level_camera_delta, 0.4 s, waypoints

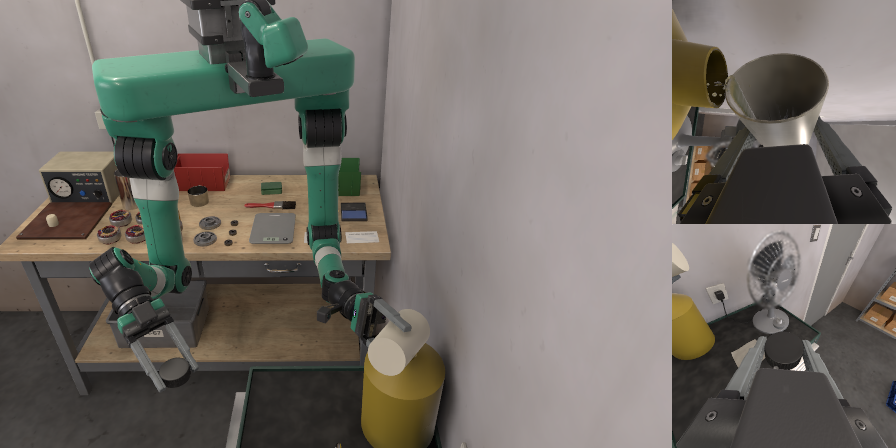R -276 676 557, 60 47 -64, -73 0 -68, 51. L 122 668 618, 49 -15 -86, 14 -96 25, 74. Base. Camera 1002, 0 54 84, 100 -1 0

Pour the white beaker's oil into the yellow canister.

R500500500500500500490 L502494505493500504495 B500500500
